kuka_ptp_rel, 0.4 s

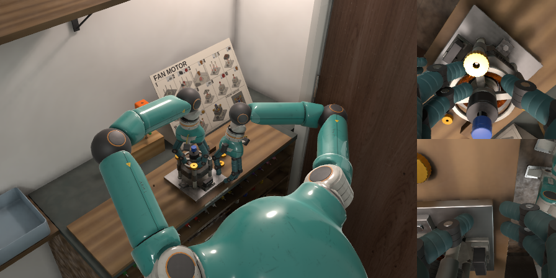R joints 90 75 -51 118 100 -82 -128, 449 -162 42, -3 28 -96, -98 -20 -2, 26, tips 0 -22 145, 12 21 146, -12 22 147. L joints 143 34 -95 83 -61 81 122, 485 -59 135, 0 0 -100, 67 74 0, 30, tips 0 23 145, 12 -27 147, -12 -21 146. Torso joints 369. Base. Camera -371 441 1046, 64 -42 -64, -56 -83 -1

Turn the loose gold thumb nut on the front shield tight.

R: PTP_REL {A1 -0.08, A2 0.12, A3 0.06, A4 -0.14, A5 0.10, A6 0.04, A7 -0.27}
R: GRIP(33.2)
L: PTP_REL {A1 2.06, A2 -0.25, A3 -0.18, A4 5.04, A5 1.19, A6 -1.90, A7 4.85}
L: GRIP(26.4)
L: SET_index({index_x 0.0, index_y 1.5, index_z 0.4})
